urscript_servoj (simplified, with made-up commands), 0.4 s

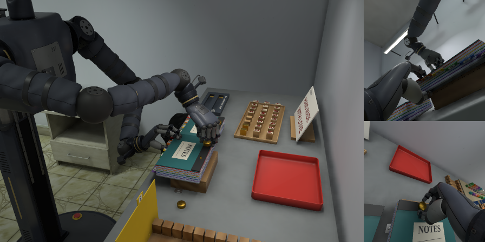R joints 75 -5 -86 64 38 -88 91, 620 85 890, 0 1 -100, 94 -35 -1, 15, tips 15 26 124, 15 68 126, 6 43 72, -10 40 64, -22 39 58. L joints 28 32 -90 92 -88 -90 120, 501 114 848, 99 2 -17, -17 -1 -99, 34, tips 15 -21 124, 23 -71 125, 7 -71 125, -11 -43 55, -22 -42 51. Torso joints 685. Base. Camera 846 -816 1433, -29 84 -45, 95 32 -2
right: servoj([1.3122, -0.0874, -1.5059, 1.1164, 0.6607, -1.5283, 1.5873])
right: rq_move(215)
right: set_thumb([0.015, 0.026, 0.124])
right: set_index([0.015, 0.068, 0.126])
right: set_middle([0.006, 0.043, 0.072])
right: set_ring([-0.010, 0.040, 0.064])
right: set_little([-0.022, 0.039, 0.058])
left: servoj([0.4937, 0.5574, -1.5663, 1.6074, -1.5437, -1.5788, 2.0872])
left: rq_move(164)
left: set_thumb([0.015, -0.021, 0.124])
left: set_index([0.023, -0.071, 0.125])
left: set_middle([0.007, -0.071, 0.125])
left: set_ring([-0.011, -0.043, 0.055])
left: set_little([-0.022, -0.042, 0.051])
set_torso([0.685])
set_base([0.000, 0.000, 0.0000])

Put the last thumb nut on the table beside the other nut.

right: servoj([1.3112, -0.1140, -1.5023, 1.0812, 0.6557, -1.5670, 1.6250])
right: rq_move(233)
right: set_thumb([0.015, 0.032, 0.123])
right: set_index([0.016, 0.059, 0.125])
right: set_middle([0.006, 0.043, 0.074])
right: set_ring([-0.010, 0.040, 0.066])
right: set_little([-0.022, 0.039, 0.060])
left: servoj([0.4927, 0.5621, -1.5661, 1.6164, -1.5387, -1.5762, 2.0834])
left: rq_move(204)
left: set_thumb([0.020, -0.067, 0.103])
left: set_index([0.021, -0.049, 0.118])
left: set_middle([0.006, -0.052, 0.118])
left: set_ring([-0.010, -0.044, 0.055])
set_base([0.000, 0.000, 0.0001])
